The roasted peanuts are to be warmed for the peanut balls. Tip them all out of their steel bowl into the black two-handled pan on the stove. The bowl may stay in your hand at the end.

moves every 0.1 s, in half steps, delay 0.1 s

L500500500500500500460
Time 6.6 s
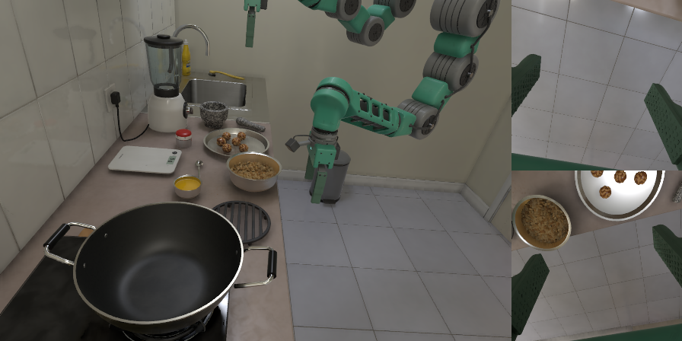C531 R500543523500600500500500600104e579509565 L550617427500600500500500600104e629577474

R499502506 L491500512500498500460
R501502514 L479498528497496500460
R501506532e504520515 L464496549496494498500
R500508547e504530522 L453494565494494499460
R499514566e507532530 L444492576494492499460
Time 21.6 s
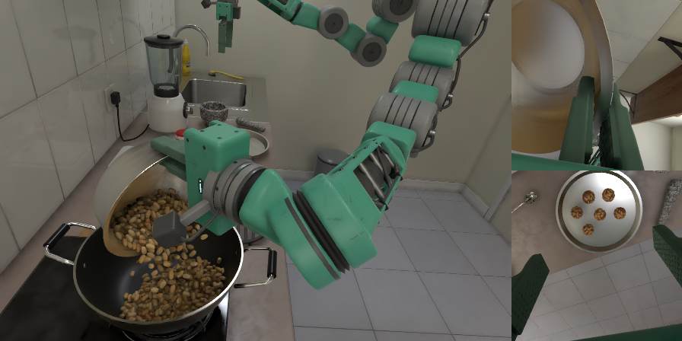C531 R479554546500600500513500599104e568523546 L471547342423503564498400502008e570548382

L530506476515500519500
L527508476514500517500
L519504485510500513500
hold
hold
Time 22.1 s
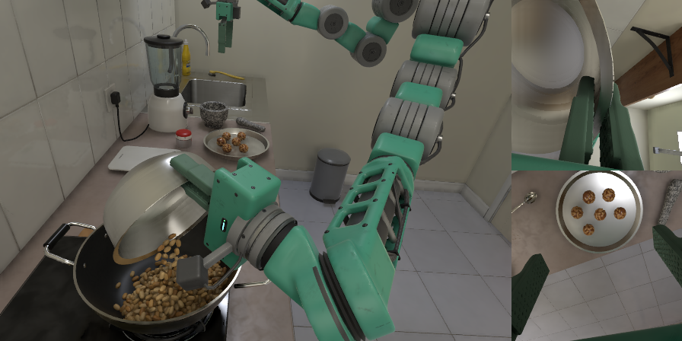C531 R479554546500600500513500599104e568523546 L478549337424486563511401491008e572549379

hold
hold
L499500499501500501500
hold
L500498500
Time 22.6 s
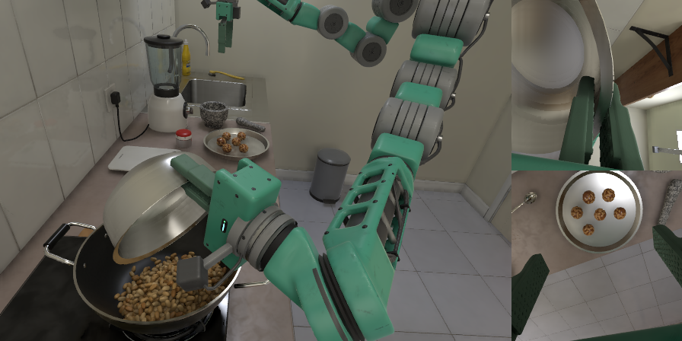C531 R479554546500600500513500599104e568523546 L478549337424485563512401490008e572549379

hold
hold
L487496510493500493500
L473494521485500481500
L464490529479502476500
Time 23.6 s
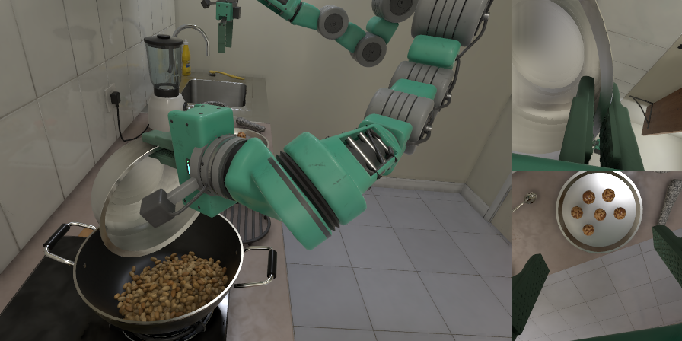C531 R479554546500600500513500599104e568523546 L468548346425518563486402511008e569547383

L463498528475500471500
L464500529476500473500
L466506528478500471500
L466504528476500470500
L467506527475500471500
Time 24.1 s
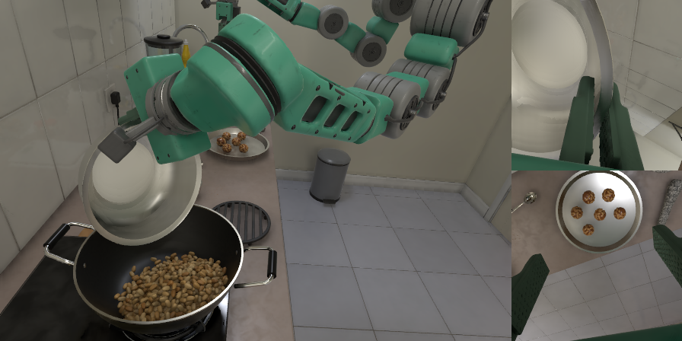C531 R479554546500600500513500599104e568523546 L457548354435552555460415533008e561541385

L467506527475500471500
L470510527475500471500
L471510525475500471500
L470510524478500471500
L471510522478500471500
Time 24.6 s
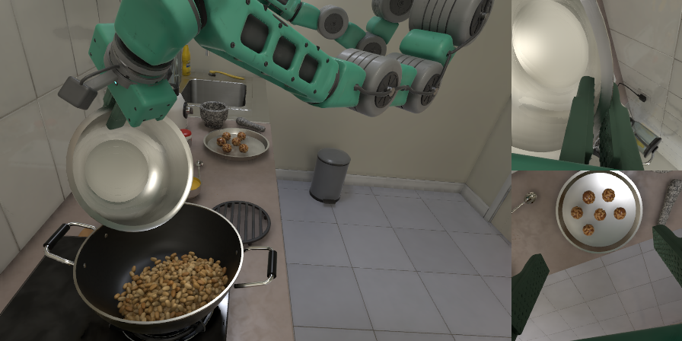C531 R479554546500600500513500599104e568523546 L450550360450576542442435549008e552533389

L474510520476500473500
L477512520476500473500
L481510518480500477500
L484506513483500483500
L494504506490500490500
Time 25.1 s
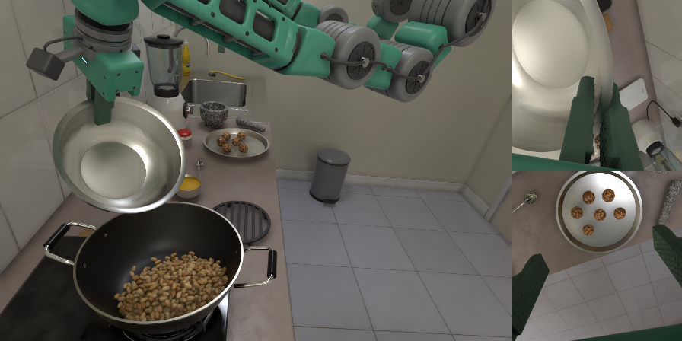C531 R479554546500600500513500599104e568523546 L444553366472593525429463560008e541523394

L499500501
hold
hold
hold
L500500500
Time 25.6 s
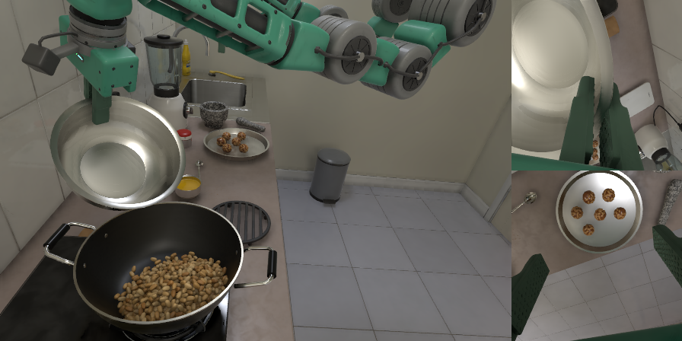C531 R479554546500600500513500599104e568523546 L443554366474594522428466560008e539521395

hold
hold
L500498500499500499500
hold
hold
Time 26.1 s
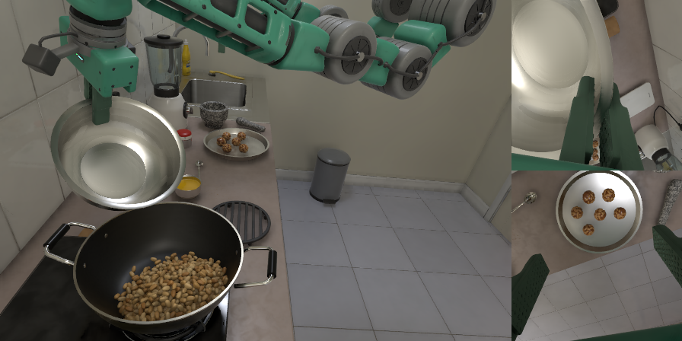C531 R479554546500600500513500599104e568523546 L443554366475594522428467561008e539521395

hold
hold
hold
hold
hold
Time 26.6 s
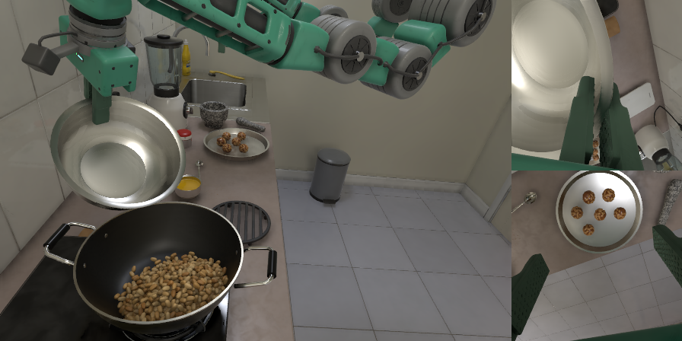C531 R479554546500600500513500599104e568523546 L443554366475594522428467561008e539521396

hold
hold
hold
hold
hold
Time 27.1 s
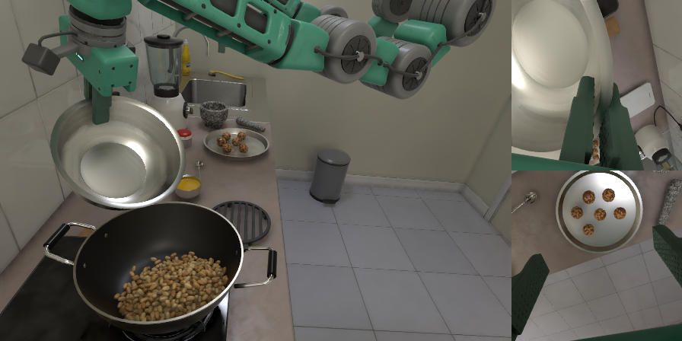C531 R479554546500600500513500599104e568523546 L443554366475594522428467561008e539521396

done
